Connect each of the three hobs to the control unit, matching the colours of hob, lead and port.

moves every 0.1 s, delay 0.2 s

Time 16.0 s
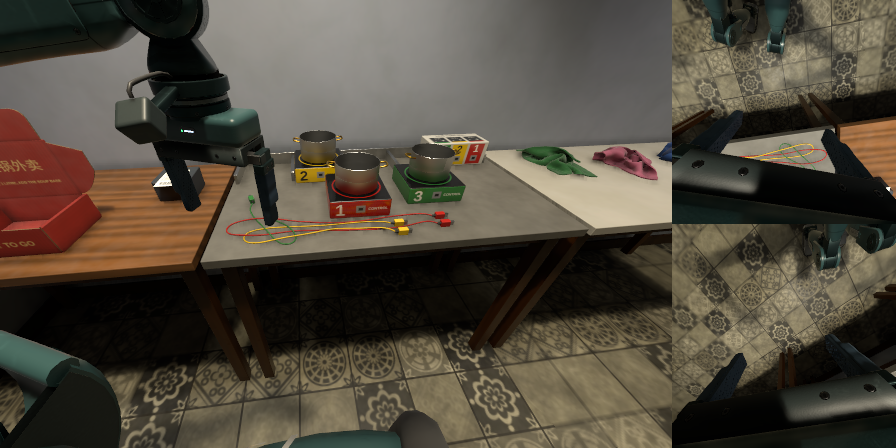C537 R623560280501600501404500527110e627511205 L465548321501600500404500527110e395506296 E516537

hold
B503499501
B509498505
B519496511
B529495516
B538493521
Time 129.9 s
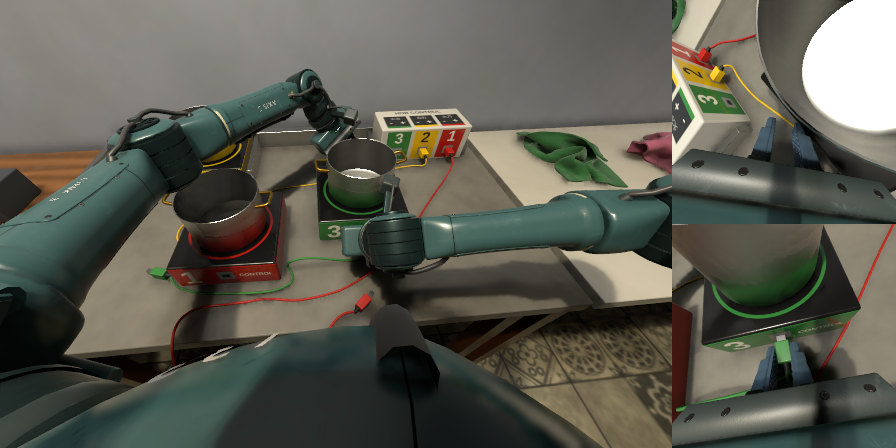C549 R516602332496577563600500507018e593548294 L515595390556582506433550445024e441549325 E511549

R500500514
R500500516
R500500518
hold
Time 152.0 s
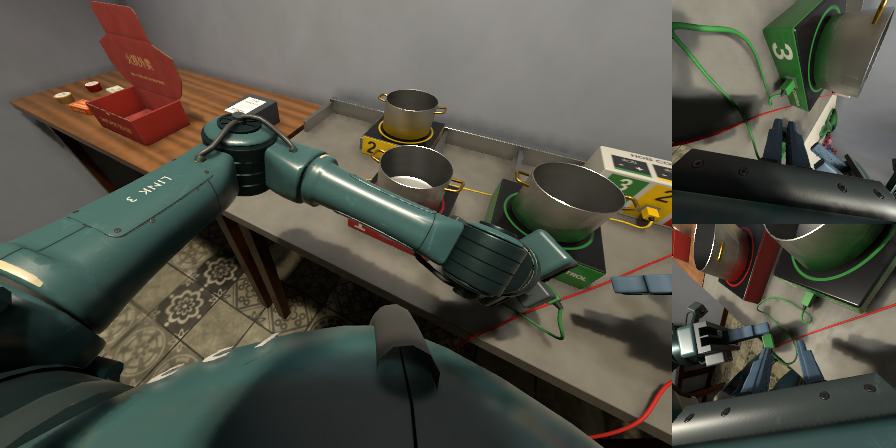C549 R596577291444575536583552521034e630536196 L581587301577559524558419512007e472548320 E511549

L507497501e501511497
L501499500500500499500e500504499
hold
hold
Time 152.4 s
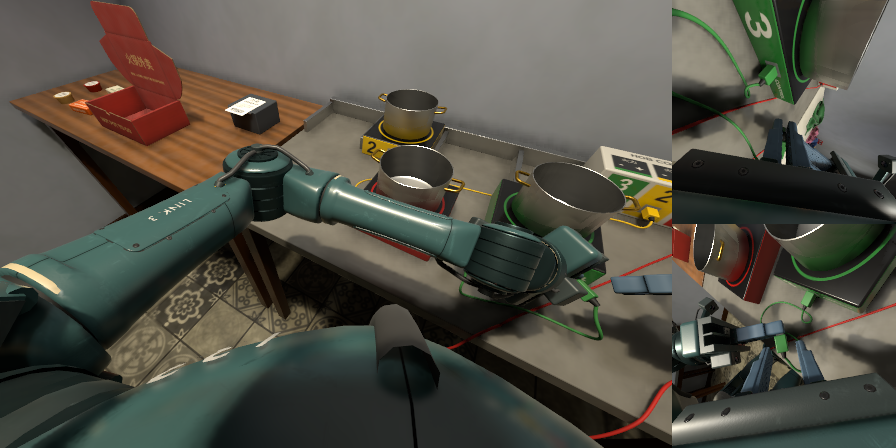C549 R596577291444575536583552521034e630536196 L590585301582553521551415513007e475555318 E511549

hold
E494499
E472498
E439496
E406494
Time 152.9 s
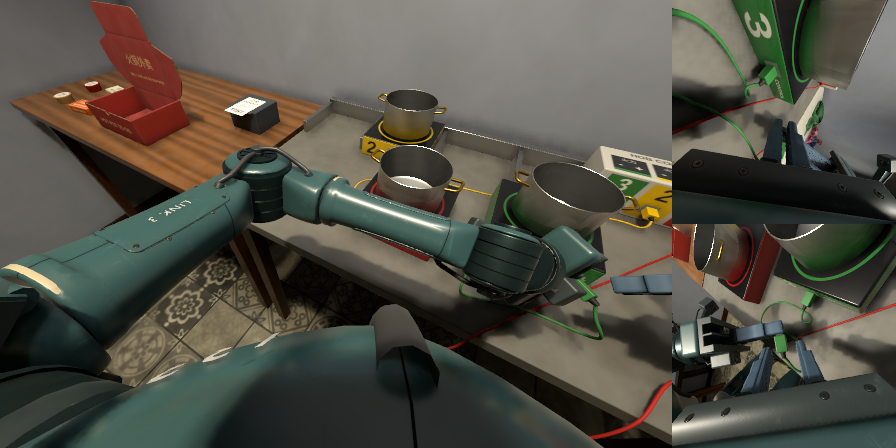C549 R595578291444575535583552521034e630536197 L589585301583552521550415513007e475556318 E511549

E383492
E377491
E390492
E420495
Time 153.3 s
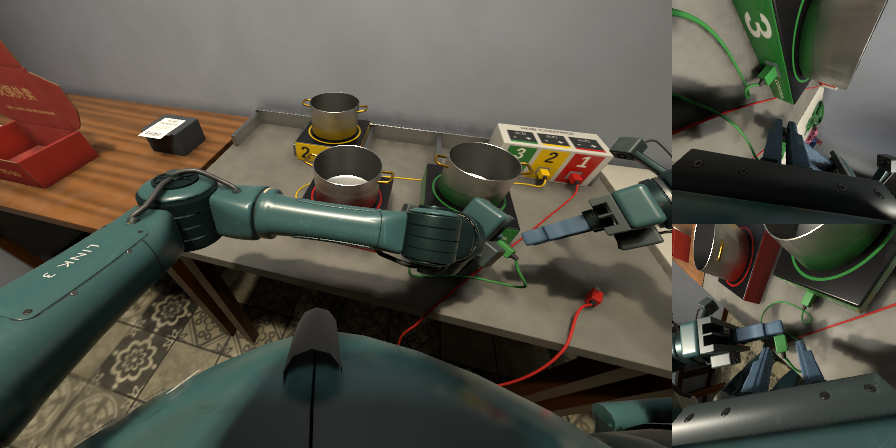C547 R571578318435575515571552547034e634537240 L562585326571552547544415529007e448556304 E492547

hold
hold
hold
hold
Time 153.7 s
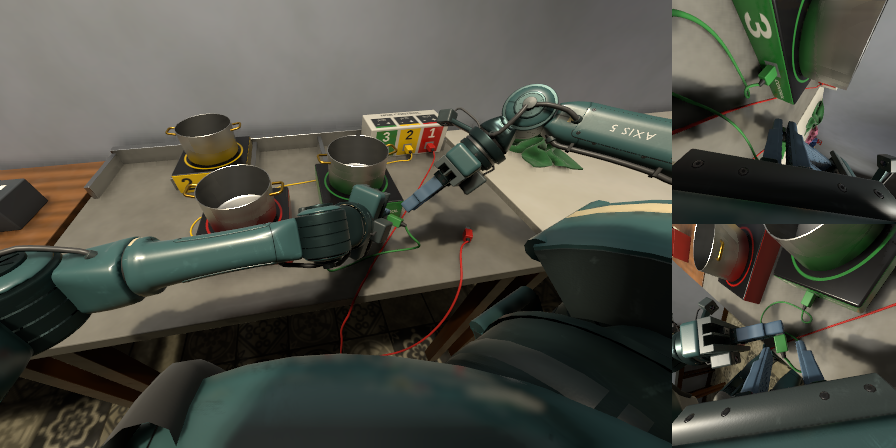C546 R532578338435575489548552571034e621537290 L521586342548552571529415543007e424557278 E470546

hold
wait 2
R493507495
R487514491
R485517492
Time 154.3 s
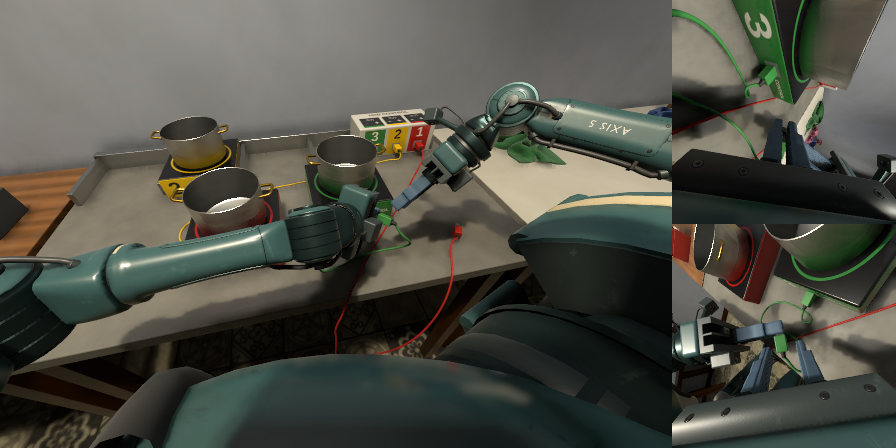C546 R530578339435575488546552572034e619537293 L518586343546552572528415544007e423557277 E469546

R487515495500500500466
R492509498
hold
hold
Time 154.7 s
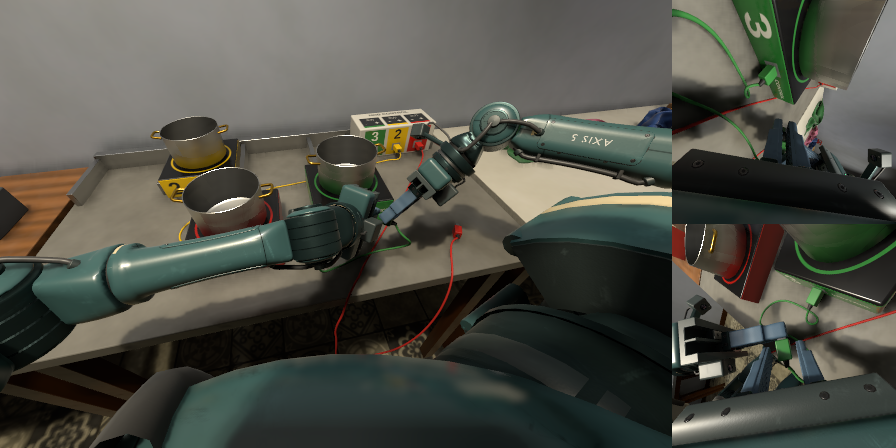C546 R524585336435575488546552572033e618537296 L518586343546552572528415544007e423557277 E469546

hold
hold
L500500500500500500519
hold
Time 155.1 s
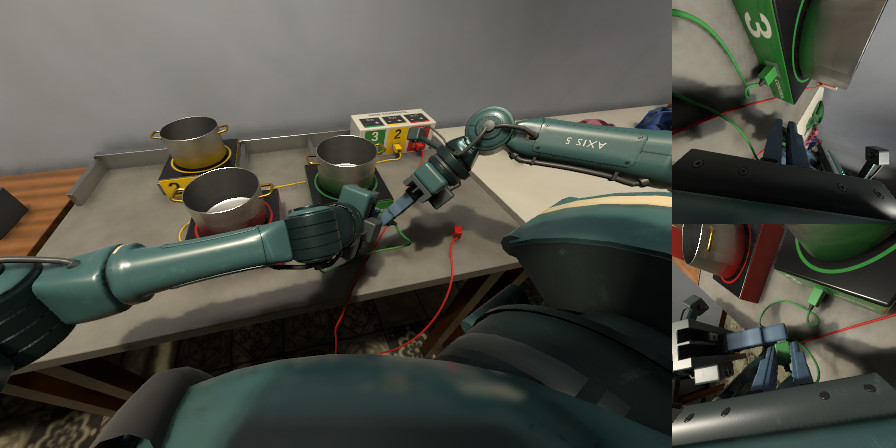C546 R523585336435575488546552572018e618537296 L518586342546552572528415544007e423557277 E469546

hold
hold
hold
L497497495
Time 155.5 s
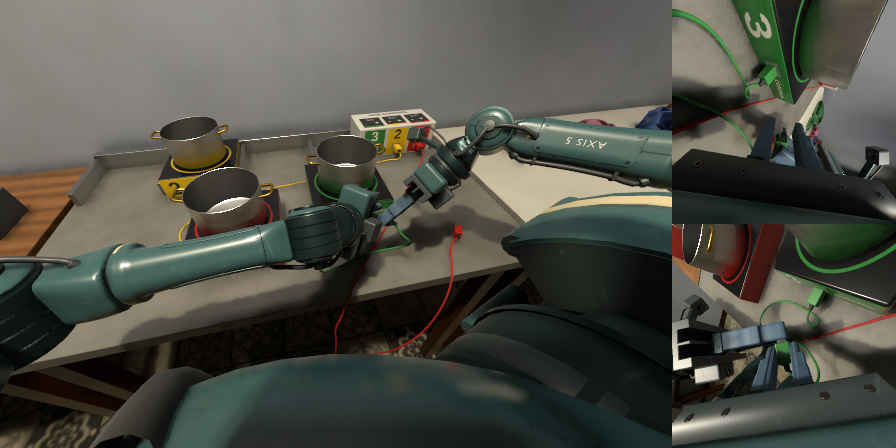C546 R523585336435575488546552572018e618537296 L518586342546552572528415544026e423557277 E469546

R502499500 L493493489
R509496500500501499500 L490488485
R519493503500502498500e507502486 L488486483
R529492511501504496500e507502483 L490489484
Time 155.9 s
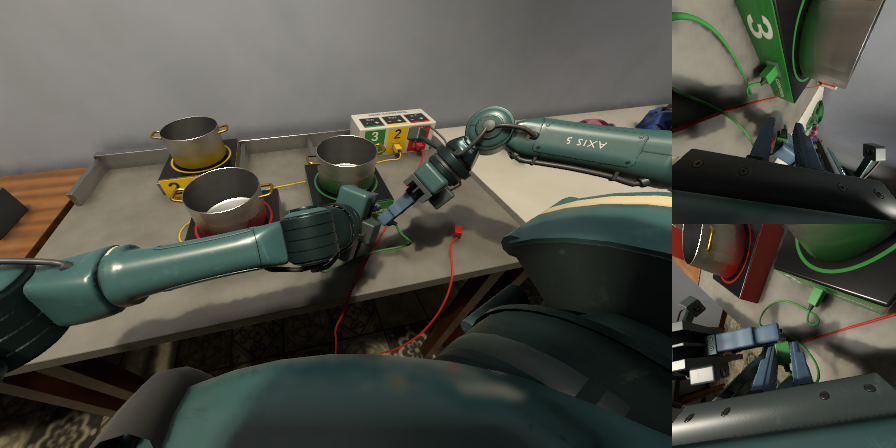C546 R524585336435575488546552572018e618537296 L517585340546552572528415544026e421556276 E469546

R536493520503507494500e506501483 L493493489
R541497526504511491500 L496496495
R543502529504513490500
R543505533505515489500
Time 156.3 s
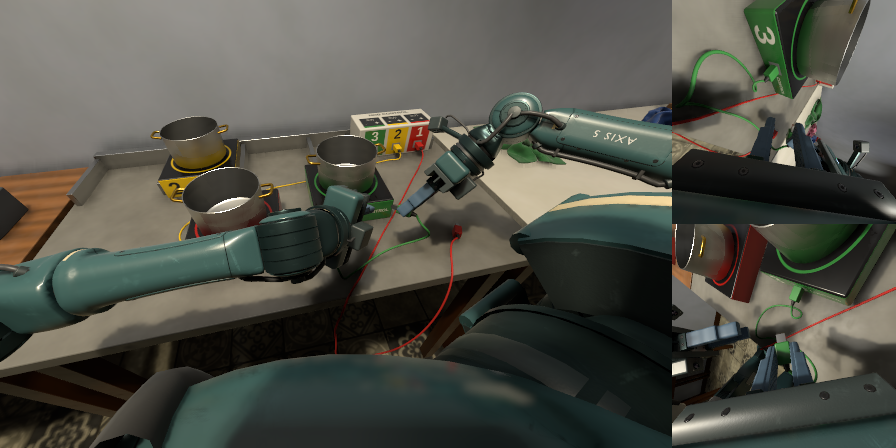C546 R535582341438578494554548570018e621537290 L513580334546552572528415544026e416554274 E469546

R542506536506516488500
R540506537507517488500e500499500
R539506538508517489500e500502501
R537506539508517490500
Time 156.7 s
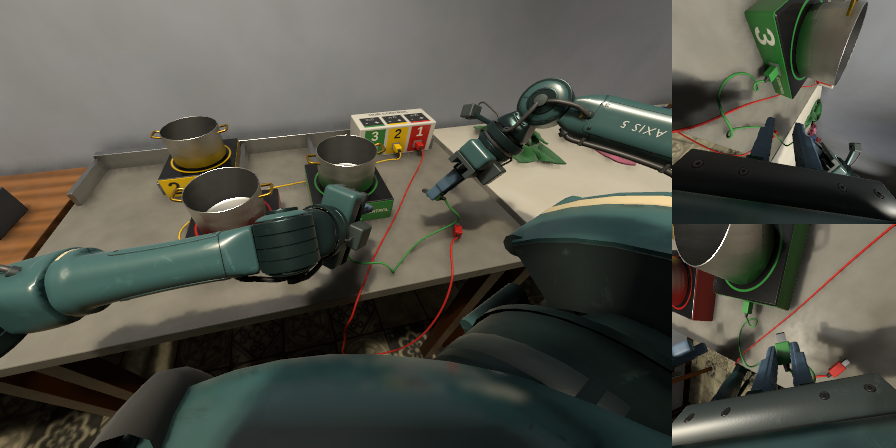C546 R553584354452587511574533559018e622536286 L513579334546552572528415544026e415554274 E469546

R536506540508517490500
R532506542509516490500
R526506545509516491500
R513507548508514493500
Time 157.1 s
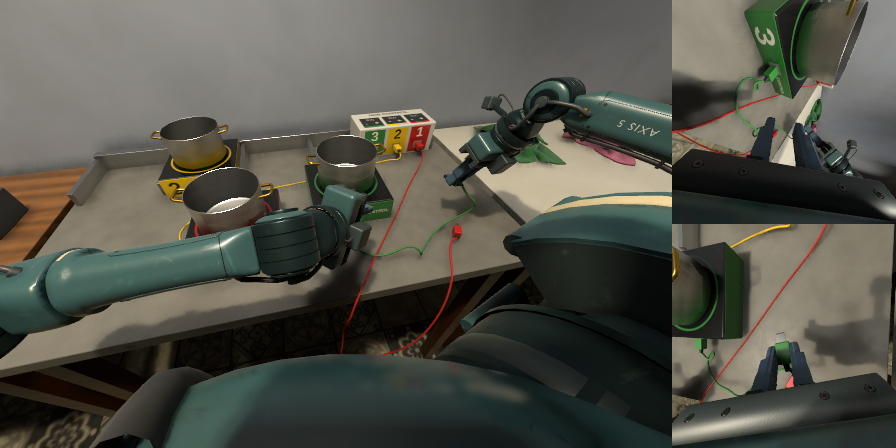C546 R570586370471591530590516541018e621536288 L513580334546552572528415544026e416554274 E469546

R499507549507511495500
R484507548505507496500
R473507545
R463506540501501499500
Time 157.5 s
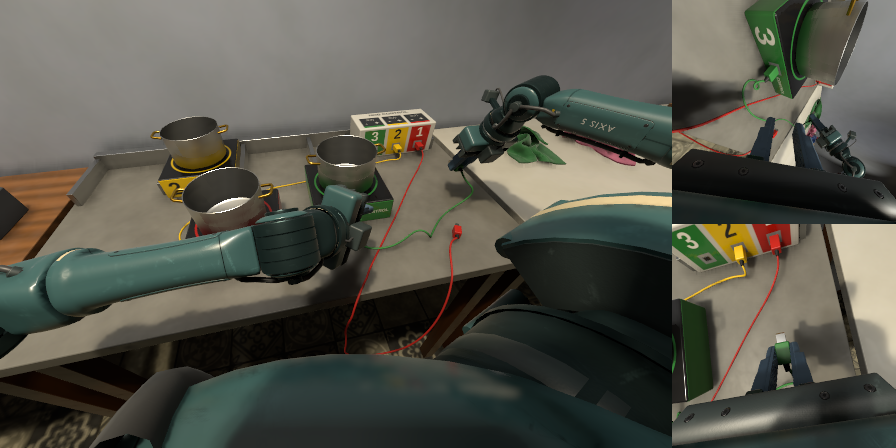C546 R576589390488589545597502523018e617536299 L513580334546552572528415544026e416554274 E469546

R458506536
R454507532
R453507528e465505533
R451508524
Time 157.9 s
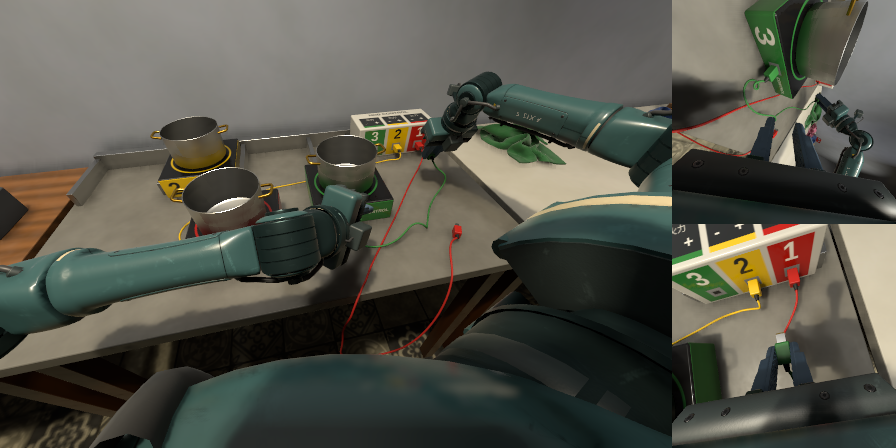C546 R563592408491588547598500519018e605541317 L513580334546552572528415544026e416554274 E469546

R453507522
R459512518
R468515514
R481517509
